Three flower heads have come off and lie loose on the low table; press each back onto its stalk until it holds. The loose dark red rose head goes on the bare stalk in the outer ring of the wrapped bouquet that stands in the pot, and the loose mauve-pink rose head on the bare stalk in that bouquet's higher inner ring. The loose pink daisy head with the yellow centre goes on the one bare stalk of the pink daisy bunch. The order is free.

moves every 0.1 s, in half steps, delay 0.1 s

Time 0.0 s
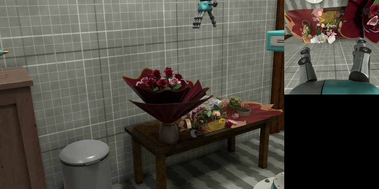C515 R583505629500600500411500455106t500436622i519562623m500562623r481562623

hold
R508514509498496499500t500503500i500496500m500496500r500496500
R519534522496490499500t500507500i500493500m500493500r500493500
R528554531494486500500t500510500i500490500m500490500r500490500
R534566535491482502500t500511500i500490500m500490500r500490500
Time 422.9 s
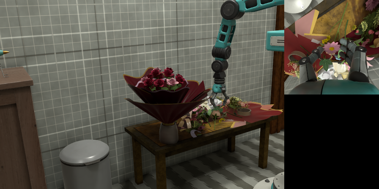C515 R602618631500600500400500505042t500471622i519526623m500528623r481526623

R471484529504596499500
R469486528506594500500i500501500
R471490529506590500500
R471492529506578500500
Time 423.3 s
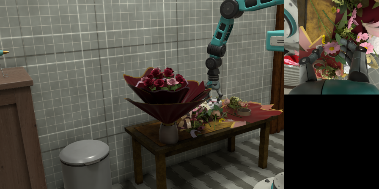C515 R595614638501600503429499570042t500471622i519526623m500529624r481526623

R471496527508566500500
R474498526508554500500m500497499
R476500524506540500500
R479504521506528500500
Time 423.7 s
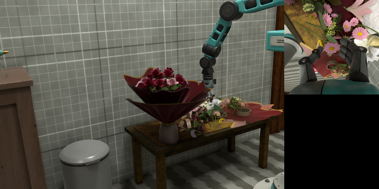C515 R589613644504600507469494595042t500471622i519527623m500528623r481526623

R480506519506518500500
R482506518506510500500i500499500
R485506514
R491506510t500502499
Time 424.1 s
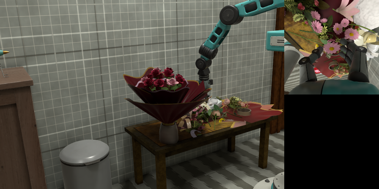C515 R585614648505599511481490598042t500471622i519527623m500528623r481526623

R496504505
Rt500502500
hold
Rt500502500
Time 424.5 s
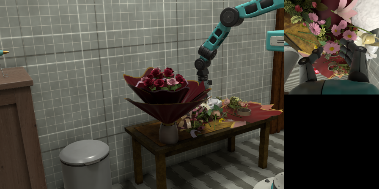C515 R584615649505599511481490598042t500472622i519526623m500528623r481526623

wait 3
Rt500501500m500498500
hold
R500502500i500501500
R498506499
R498512501
R496514501
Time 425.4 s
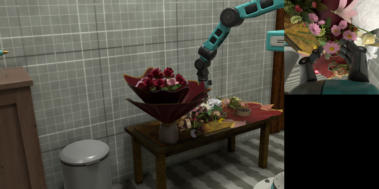C515 R584615649505599511481490598042t500471622i519526623m500528623r481526623

R496514499
R498512499
R500508500
R498504499i500499500
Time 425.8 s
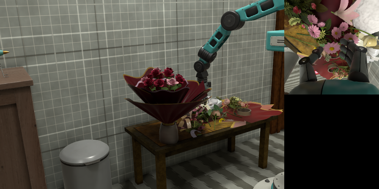C515 R583618649505599511481490598042t500471622i519527623m500528623r481526623

hold
R500500500
hold
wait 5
R499502502
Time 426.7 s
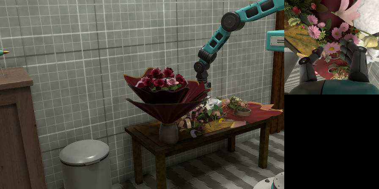C515 R583619649505599511481490598042t500471622i519526623m500528623r481526623

R498506501
hold
R500504500
hold
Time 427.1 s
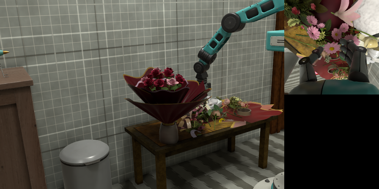C515 R583620649505599511481490598042t500471622i519526623m500528623r481526623

hold
hold
R498502499
R498504499
hold
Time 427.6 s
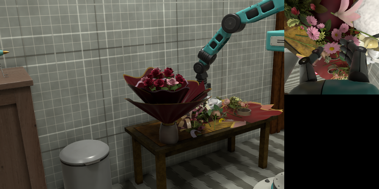C515 R583620649505599511481490598042t500471622i519526623m500528623r481526623

hold
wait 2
R500502500
hold
hold
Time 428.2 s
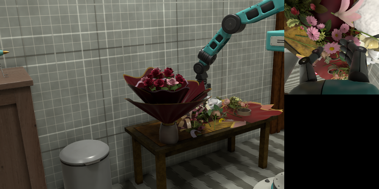C515 R583621649505599511481490598042t500471622i519526623m500528623r481526623

hold
R498500499
R498502499
hold
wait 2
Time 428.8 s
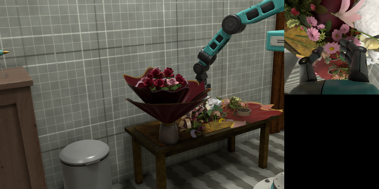C515 R583621649505599511481490598042t500471622i519526623m500528623r481526623

hold
R500502500
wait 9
R500502500
hold
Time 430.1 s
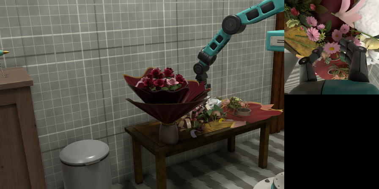C515 R583621649505599511481490598042t500471622i519526623m500528623r481526623

hold
hold
hold
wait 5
R500502500
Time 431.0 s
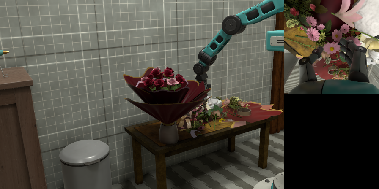C515 R583621649505599511481490598042t500471622i519526623m500528623r481526623

hold
hold
hold
hold
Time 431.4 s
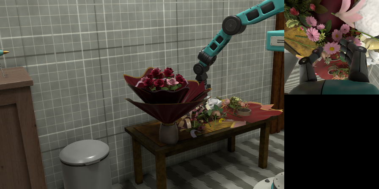C515 R583622649505599511481490598042t500471622i519526623m500528623r481526623

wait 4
R500498500
hold
R500498500
R500498500
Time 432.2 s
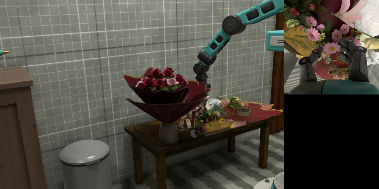C515 R582621649505599511481490598042t500471622i519526623m500528623r481526623

R500498500
hold
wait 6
R501500498
R501500496
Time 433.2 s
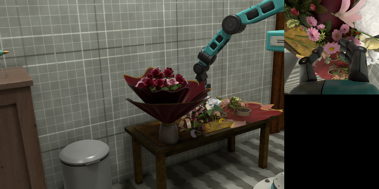C515 R583621649505599511481490598042t500471622i519526623m500528623r481526623

hold
hold
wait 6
R501500498
hold
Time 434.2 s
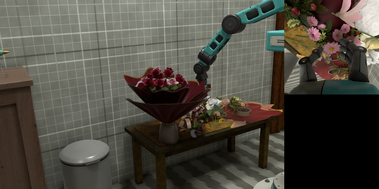C515 R583621649505599511481490598042t500471622i519526623m500528623r481526623

hold
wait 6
R500498500
R500494500
R501492502
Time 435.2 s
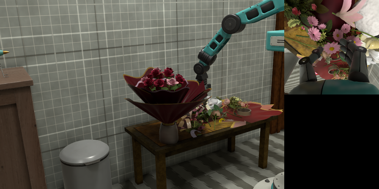C515 R583621648505599511481490598042t500471622i519526623m500528623r481526623

R501492502
R501494502
hold
R499504502
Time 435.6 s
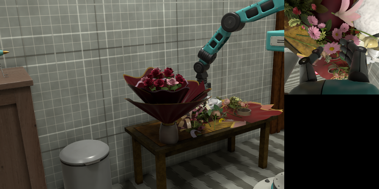C515 R583619649505599511481490598042t500471622i519526623m500528623r481526623

R498508501
R498508499
R499506498
R498504499
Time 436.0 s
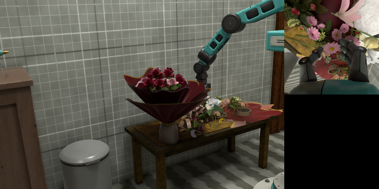C515 R583620649505599511481490598042t500471622i519526623m500528623r481526623

hold
hold
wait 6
R500502500
hold
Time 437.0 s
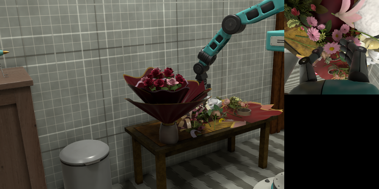C515 R582621649505599511481490598042t500471622i519526623m500528623r481526623

R500502500
hold
hold
hold
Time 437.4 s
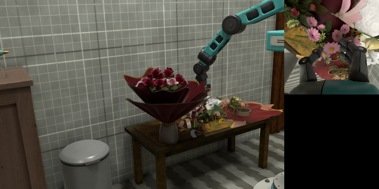C515 R582621649505599511481490598042t500471622i519526623m500528623r481526623

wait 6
R500502500
hold
hold
hold
Ri500501501
hold
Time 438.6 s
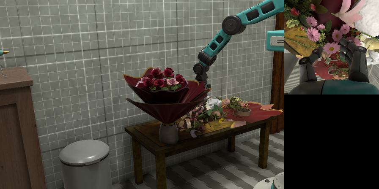C515 R582622649505599511481490598042t500471622i519526623m500528623r481526623

Ri500501500
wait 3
R498502499
Ri500499500
hold
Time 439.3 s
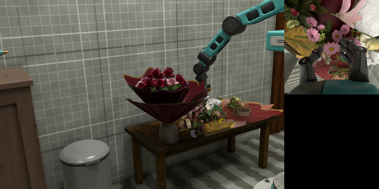C515 R582622649505599511481490598041t500472622i519527623m500528623r481526623

hold
hold
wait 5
R502498501
hold
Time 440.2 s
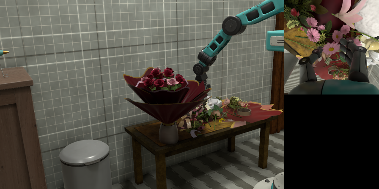C515 R582622649505599511481490598041t500472622i519526623m500528623r481526623

R500498500
R500498500
hold
hold
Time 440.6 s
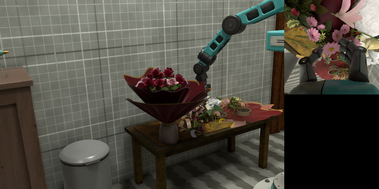C515 R582621649505599511481490598041t500472622i519526623m500528623r481526623

hold
hold
hold
hold
hold
hold
R500498500
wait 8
R500498500
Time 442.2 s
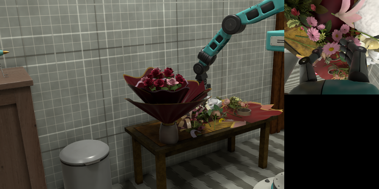C515 R582621649505599511481490598041t500472622i519526623m500528623r481526623

R502498501
hold
hold
hold
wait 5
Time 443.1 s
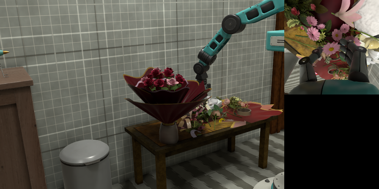C515 R583621649505599511481490598041t500472622i519526623m500528623r481526623

R500496500
R500494500
R502494499
R505494497
R505492497
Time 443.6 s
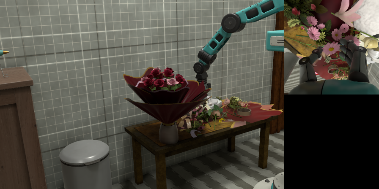C515 R583620649505599511481490598041t500472622i519526623m500528623r481526623

R507490496
R510488493
R514490489499498502500
R516494488498496506500
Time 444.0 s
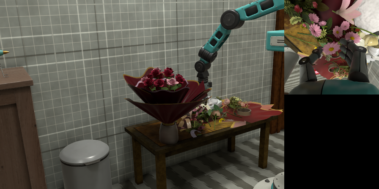C515 R585618648505599511481490598041t500472622i519526623m500528623r481526623

R518496487498494506500
R520496483498494508500
R523498480498494508500
R525500478498494508500
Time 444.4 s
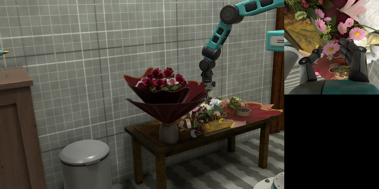C515 R589617645500599510477490597041t500472622i519526623m500528623r481526623

R528504475499494510500
R529504473499494510500
R531506474497492510500
R533510472497492510500
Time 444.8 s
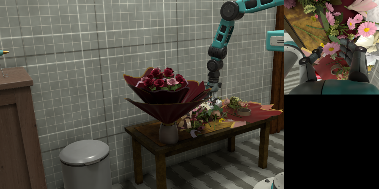C515 R594617639492599509473489596041t500472622i519526623m500528623r481526623

R533514472499494510500
R534516470499494510500
R531518472497492510500
R531520472497492510500
